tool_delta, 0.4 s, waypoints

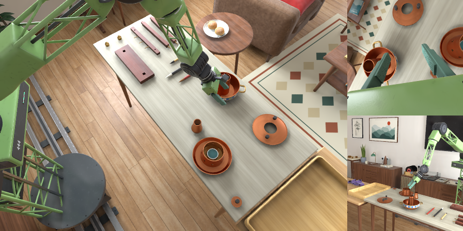R 202 933 604, 60 79 -14, -23 0 -97, 80. Camera 1109, -3 88 47, 100 3 0

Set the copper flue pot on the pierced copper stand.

R501360500509500489501
